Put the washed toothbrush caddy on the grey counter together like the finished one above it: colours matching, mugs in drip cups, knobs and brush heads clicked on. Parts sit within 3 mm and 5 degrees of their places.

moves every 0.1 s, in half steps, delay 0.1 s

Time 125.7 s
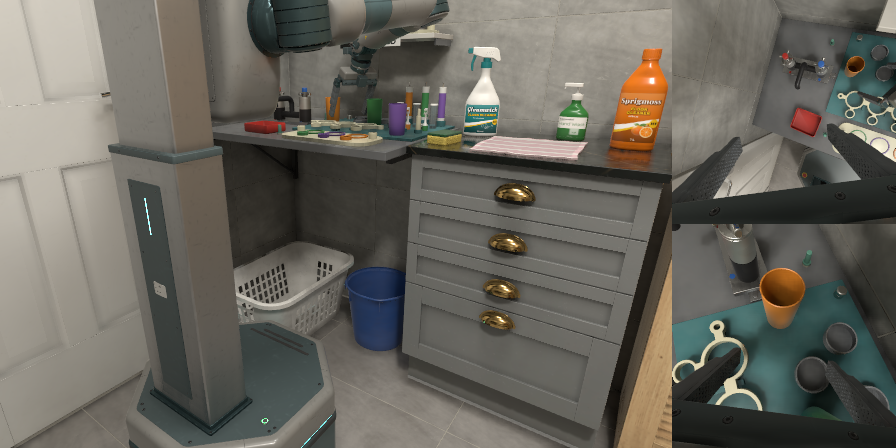C520 R516542662482590540591500541128e562460560 L448442645479595524595525484128e379389613

R477488501493550498500
R480490496493552498500
R483492491493552498500
R486490488496552499500
R491492484496552499500e456460522
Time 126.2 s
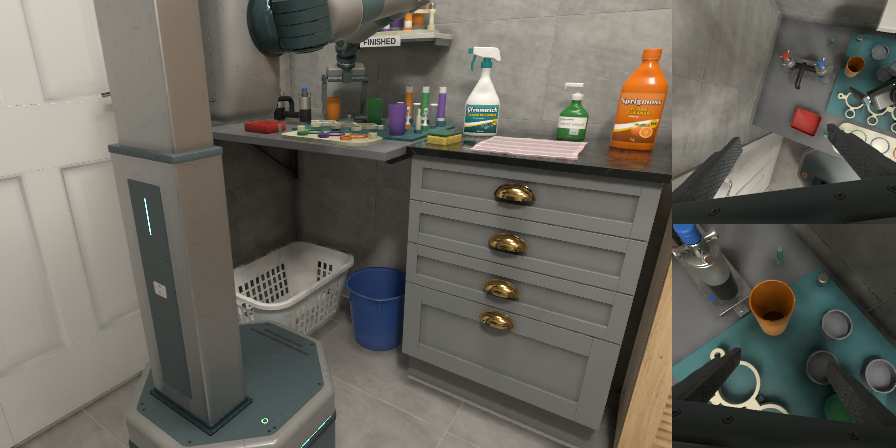C520 R512540662496592539599500510128e555452565 L448442645479595524595525483128e379389613

R494492481498552501500
R500494479498552501500
R501494477498552501500
R505494475498552501500
R508494477500552500500
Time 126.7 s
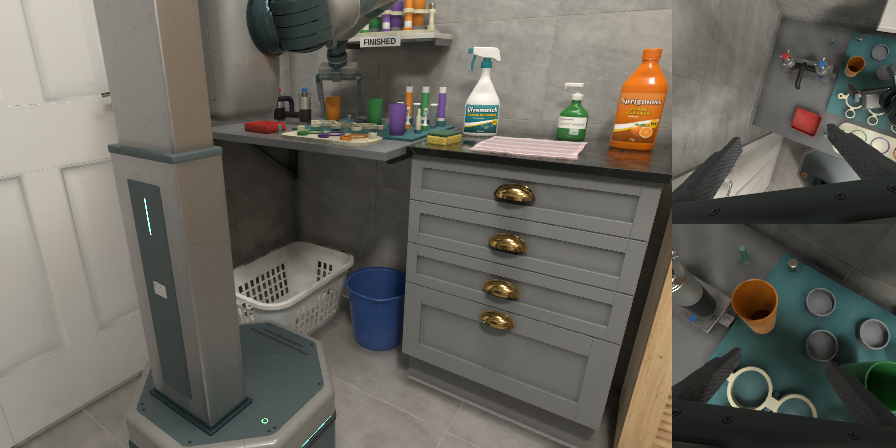C520 R511539658510593536596501472128e547443568 L448442645479595524595525483128e379388613

R512494478501550498500
R516494478501550498500
R521494479503550497500
R526494482503552497500
R529494487505552496500
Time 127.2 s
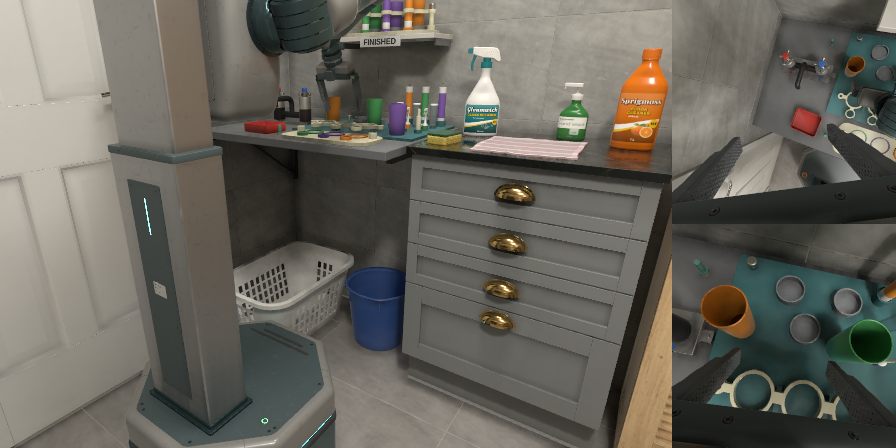C520 R514539655522592532582500443128e543440569 L448442645479595524595525483128e379388613

R533496492506552494500e467494516
R534496496506550494500e464496519
R535496498508550491500
R534496502507550489500
R533498505507550489500
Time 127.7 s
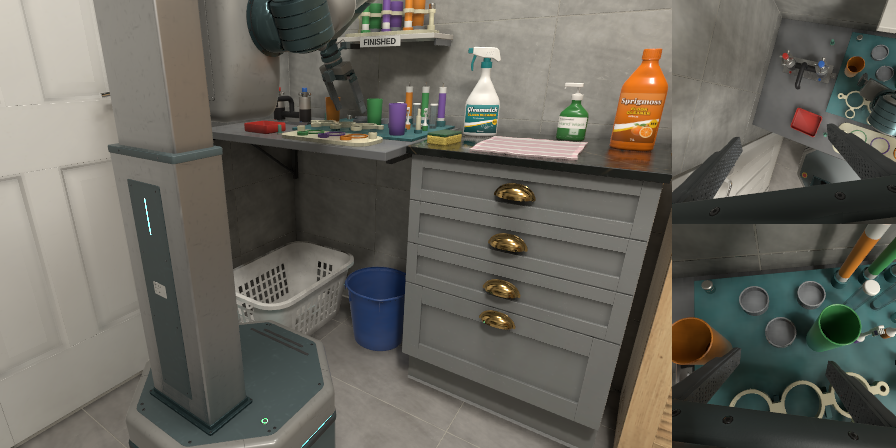C520 R520538654536590525558500418128e537438572 L448442645479595524595525483128e379388613

R532498509505550488500e466540531
R529500512505550488500e469554535
R526504515504548486500e468570539
R523506520505546484500e460576541
R511510530504542484500e446586544
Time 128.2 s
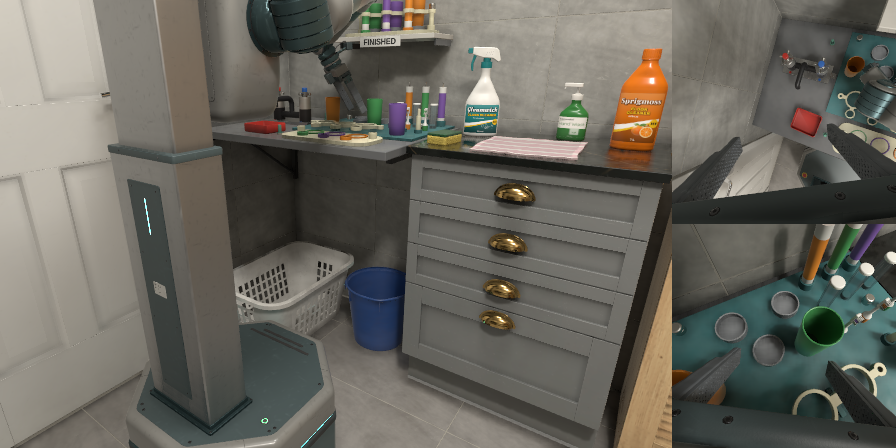C520 R526539657549586514527500404128e530445578 L448442645479595524595525483128e379389613

R499514538504534484500e435594547
R497520539503524489500e443596540
R501524529501514491500e460582527
R505520515e480562517
Re492534507
